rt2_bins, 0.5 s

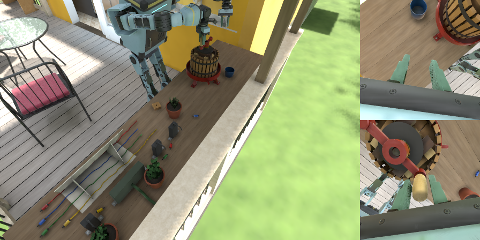R 461 49 370, 2 2 -100, 87 -49 1, 35. L 444 451 320, 27 -33 -90, -77 -64 0, 40. Base. Camera 1122 -1160 1168, -36 51 -78, 82 58 0

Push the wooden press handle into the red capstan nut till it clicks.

0 128 128 143 128 128 128 133 128 128 128 128 128 128 162 128 128 128
